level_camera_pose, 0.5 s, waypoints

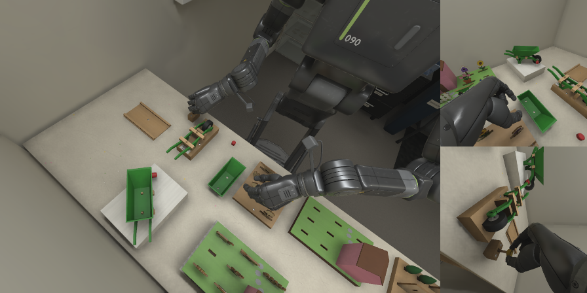R -15 606 493, -51 76 40, -62 0 -79, 6, tips 15 30 125, 16 58 126, 7 44 74, -10 40 66, -21 39 60. L 168 547 187, -34 83 44, 80 0 60, 13, tips 15 -27 124, 16 -67 126, 6 -43 75, -10 -40 66, -21 -39 60. Base. Camera 1457, 12 87 48, 99 -13 0
R496651373449576540438500421006t500500500i500500500m500500500r500500500l500500500 L542637297466583544580500560013t500500500i500500500m500500500r500500500l500500500 B500500500

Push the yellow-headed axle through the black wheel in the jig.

R495643373453580537438500421000t501512496i502487495m500500495r500500495l501501495
